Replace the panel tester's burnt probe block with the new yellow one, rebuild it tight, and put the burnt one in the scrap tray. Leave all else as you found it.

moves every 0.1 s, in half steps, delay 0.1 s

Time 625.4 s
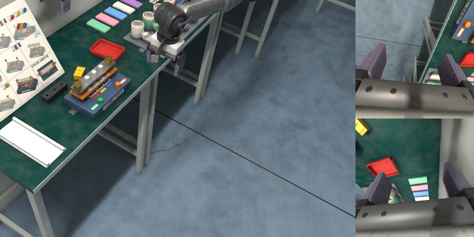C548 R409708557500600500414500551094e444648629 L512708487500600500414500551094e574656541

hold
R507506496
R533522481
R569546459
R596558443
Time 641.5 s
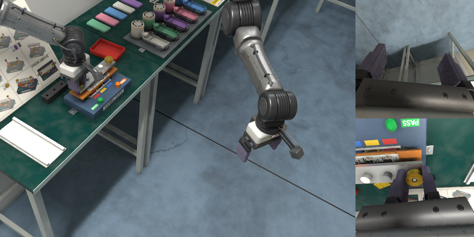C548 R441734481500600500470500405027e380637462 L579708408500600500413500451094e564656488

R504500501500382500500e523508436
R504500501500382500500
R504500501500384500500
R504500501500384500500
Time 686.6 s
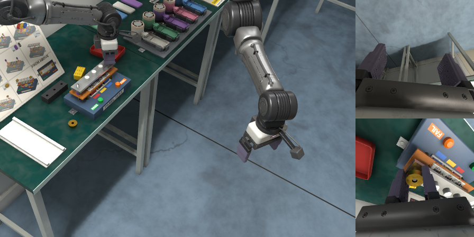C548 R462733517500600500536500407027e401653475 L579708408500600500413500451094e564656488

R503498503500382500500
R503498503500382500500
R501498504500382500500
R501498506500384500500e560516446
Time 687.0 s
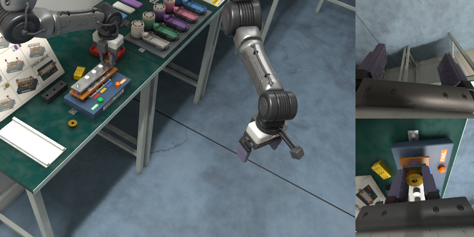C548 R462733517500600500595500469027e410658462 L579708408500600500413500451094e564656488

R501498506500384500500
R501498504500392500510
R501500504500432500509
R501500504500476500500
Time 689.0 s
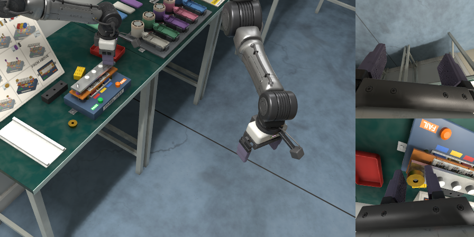C548 R463733518500600501498501400036e399652480 L579708408500600500413500451094e564656488

R500500500500616498500
R500498502500618498500
R500500500500618500500e496470575
R502500500500616500500
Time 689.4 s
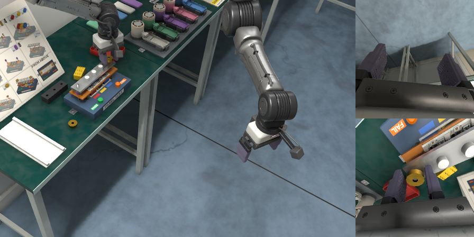C548 R462733518500600500421500438036e395646496 L579708408500600500413500451094e564656488

R500500498500618500500
R498498502500618500500e516464583
R500500502500616500500
R502500498498616500500e535462585
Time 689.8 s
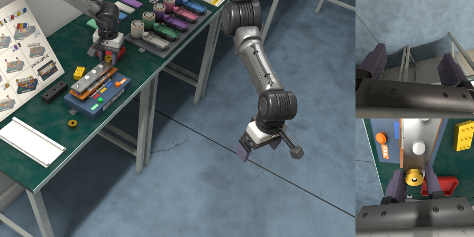C548 R462733518500600500405500532036e397638513 L579708408500600500413500451094e564656488

R500500500498616500500
R500500502500618500500e553458583
R500500500500616500500
R500500498500616500500e573460574
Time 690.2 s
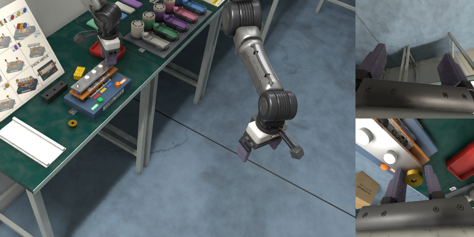C548 R462733518500600500465500594036e406630531 L579708408500600500413500451094e564656488

R500498500500618500500e582460568
R500498502498610500480
R500500502498566500500e556478533
R500500500500522500500
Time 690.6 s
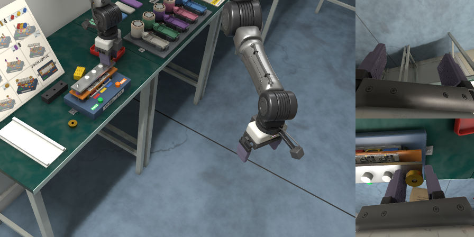C548 R463733518500600500544500590036e424621546 L579708408500600500413500451094e564656488

hold
R502500500500500500500
hold
hold
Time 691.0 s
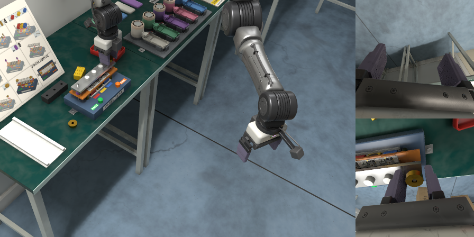C548 R463733518500600500548500588036e426620547 L579708408500600500413500451094e564656488

hold
hold
hold
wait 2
R502500502500450500500
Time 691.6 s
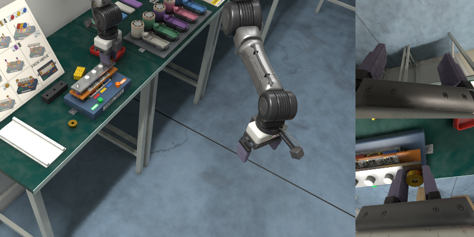C548 R462733517500600500548500588028e426620547 L579708408500600500413500451094e564656488

R502500502500402500500e420532450
R502500502500382500500
R502500502500382500500e419542425
R502500502500382500500
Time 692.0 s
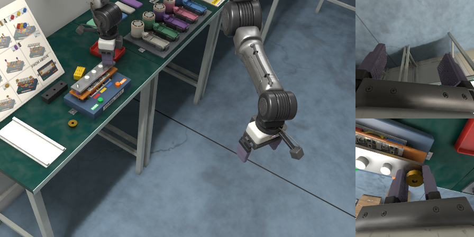C548 R462733517500600500503500600028e413626539 L579708408500600500413500451094e564656488

R502500502500382500500e439542415
R503500503500382500500
R500500502502382500500e460542410
R500500502502382500500
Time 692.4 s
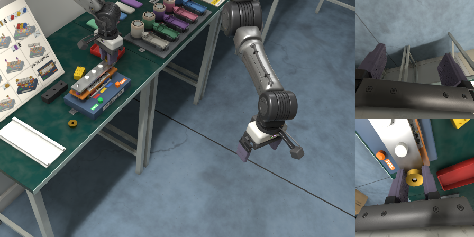C548 R463733517500600499418500557027e400635521 L579708408500600500413500451094e564656488

R502500502500384500500
R502500502500382500500e490536414
R502500502500382500500
R502500502500384500500
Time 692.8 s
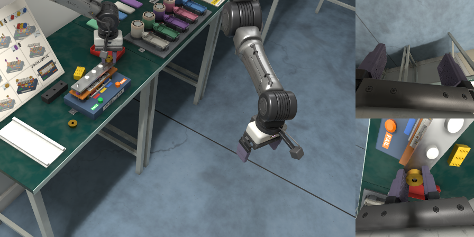C548 R462733517500600500404500472027e395643503 L579708408500600500413500451094e564656488

R502500502500384500500e510532422
R502500502500382500500
R502500502500382500500
R503500503500384500500
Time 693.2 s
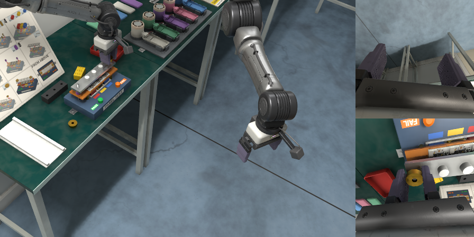C548 R462733517500600500461500408027e397650486 L579708408500600500413500451094e564656488

R503500503500384500500e532526432
R503500503500382500500
R503500503500382500500
R503500505500382500500
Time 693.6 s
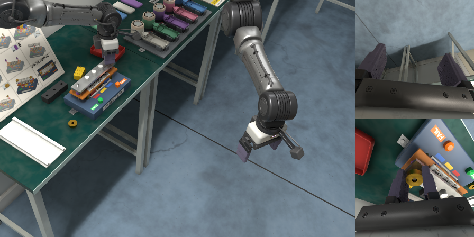C548 R462733517500600500546500411027e403655471 L579708408500600500413500451094e564656488

R503500505500382500500e553520442
R503500505500382500500
R503500505500382500500
R501500506500382500500
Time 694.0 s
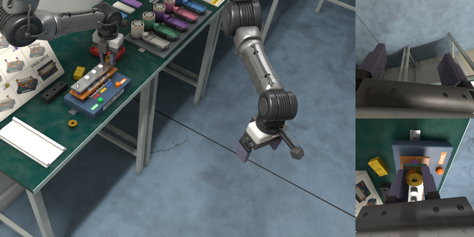C548 R462733517500600500598500480027e413659458 L579708408500600500413500451094e564656488

R501500506500390500510e568512455
R501500504502432502509
R501500504502476502500
hold
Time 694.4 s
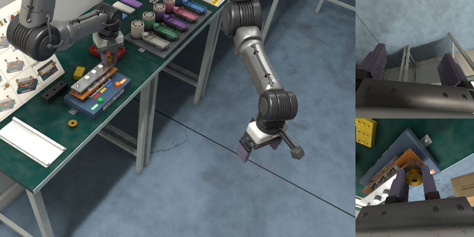C548 R462733517500600500586500551029e425661449 L579708408500600500413500451094e564656488

R502500502500504500500
R502500502500514498500
R500500502500520500480
R500500500500516500500
